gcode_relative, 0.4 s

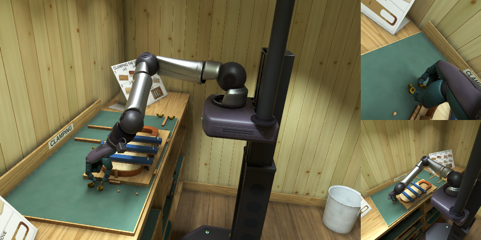R 483 320 63, 0 0 -100, 97 26 0, 8, tips 15 31 123, 16 64 124, 6 43 74, -10 40 65, -21 39 59. Base. Camera 125 1067 647, 11 -91 -41, -99 -14 5

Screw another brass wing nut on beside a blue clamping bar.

G91 G1 X0.0 Y-0.5 Z-9.8 A0.0 B0.3 C0.0 S16.8
